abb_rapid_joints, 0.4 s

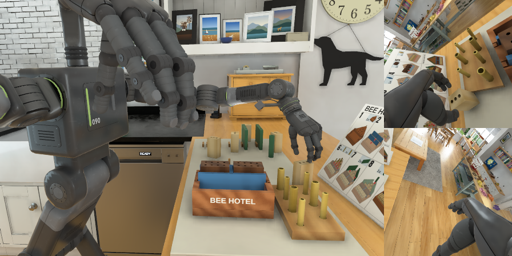R joints 118 71 -82 95 -100 94 -146, 456 -438 365, 0 0 -100, 97 -24 0, 96, tips 15 -12 123, 21 106 124, 4 106 125, -13 107 122, -28 104 102. L joints 78 27 -64 54 80 -63 -34, 670 183 127, 14 11 -98, -61 79 0, 52, tips 15 -14 124, 24 -80 126, 6 -80 125, -10 -40 67, -21 -39 60. Torso joints 373. Base. Camera 595 -672 404, -32 92 -23, 95 32 -2
T_ROB_R: MoveAbsJ [117.9,71.2,-81.9,94.7,-100.3,93.7,-146.1], vmax, fine, tool0;
T_ROB_R: g_MoveTo 96.0;
T_ROB_R: Set_thumb [15.0,-12.0,123.1];
T_ROB_R: Set_index [21.1,105.7,124.2];
T_ROB_R: Set_middle [4.0,106.3,125.3];
T_ROB_R: Set_ring [-12.5,106.7,121.6];
T_ROB_R: Set_little [-28.1,104.4,102.2];
T_ROB_L: MoveAbsJ [78.2,26.8,-64.0,54.1,80.3,-63.2,-34.3], vmax, fine, tool0;
T_ROB_L: g_MoveTo 51.6;
T_ROB_L: Set_thumb [15.1,-13.7,124.4];
T_ROB_L: Set_index [23.6,-80.3,125.7];
T_ROB_L: Set_middle [6.5,-80.4,124.9];
T_ROB_L: Set_ring [-9.9,-40.1,66.5];
T_ROB_L: Set_little [-21.0,-39.3,59.8];
Set_torso [372.8];
Set_base [0.0,0.0,0.0];

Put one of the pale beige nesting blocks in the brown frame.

T_ROB_L: MoveAbsJ [76.1,26.8,-64.0,54.0,79.6,-61.3,-34.9], vmax, fine, tool0;
T_ROB_L: Set_thumb [15.2,-13.4,124.4];
T_ROB_L: Set_index [23.5,-80.3,125.7];
T_ROB_L: Set_middle [6.5,-80.6,124.9];
T_ROB_L: Set_ring [-9.9,-40.1,66.7];
T_ROB_L: Set_little [-21.5,-39.4,59.8];
